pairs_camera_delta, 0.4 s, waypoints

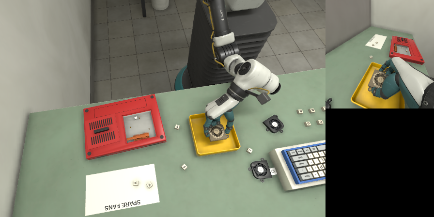R 189 82 679, 9 84 54, -99 15 -6, 35, tips 15 12 124, 15 81 125, 6 45 63, -10 43 56, -22 42 50. Base. Camera 708, -2 -46 -89

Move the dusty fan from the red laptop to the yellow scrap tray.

position x=+0 y=+20 z=+36 grip=-15 thumb thumb_x=+1 thumb_y=+11 thumb_z=-1 index index_x=+1 index_y=-10 index_z=-1 middle middle_x=+0 middle_y=+0 middle_z=+0 ring ring_x=+0 ring_y=+0 ring_z=+0 little little_x=+1 little_y=+0 little_z=+0 | base forward=+0 left=+0 turn_left=+0.0
